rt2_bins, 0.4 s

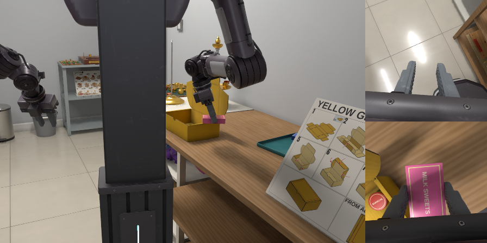R 348 -332 112, -9 -34 -94, -97 25 0, 53. L 363 269 114, 51 -14 -85, -26 -97 0, 32. Base. Camera -820 46 456, 94 -21 -28, -21 -98 2

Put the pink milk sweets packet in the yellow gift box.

0 201 148 127 129 127 185 142 128 128 128 128 128 128 181 128 128 128
